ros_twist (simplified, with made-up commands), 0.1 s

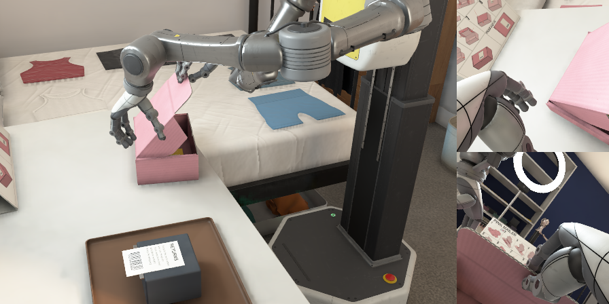R 585 -26 1021, 68 -11 -73, 72 -10 69, 0, tips 17 43 134, 24 57 135, 7 57 135, -11 56 131. L 734 142 958, -35 9 -93, -70 63 32, 76, tips 11 -4 134, 25 -97 136, 6 -97 135, -11 -98 131. Base. Camera 948 1263 1578, -31 -80 -51, -94 35 1

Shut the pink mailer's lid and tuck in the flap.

right_twist: {linear: {x: 0.000, y: 0.000, z: 0.000}, angular: {x: 0.00, y: 0.00, z: 0.00}}
right_gripper: {position: 0.000}
right_thumb: {thumb_x: 0.000, thumb_y: 0.000, thumb_z: 0.000}
right_index: {index_x: 0.000, index_y: 0.000, index_z: 0.000}
right_middle: {middle_x: 0.000, middle_y: 0.000, middle_z: 0.000}
right_ring: {ring_x: 0.000, ring_y: 0.000, ring_z: 0.000}
left_twist: {linear: {x: 0.041, y: -0.074, z: -0.006}, angular: {x: 0.30, y: 0.02, z: -0.64}}
left_gripper: {position: 0.084}
left_thumb: {thumb_x: -0.002, thumb_y: 0.016, thumb_z: 0.004}
left_index: {index_x: 0.000, index_y: -0.016, index_z: 0.000}
left_middle: {middle_x: 0.000, middle_y: -0.015, middle_z: 0.000}
left_ring: {ring_x: 0.000, ring_y: -0.017, ring_z: 0.000}
cmd_vel: {linear: {x: 0.000, y: 0.000}, angular: {z: 0.00}}
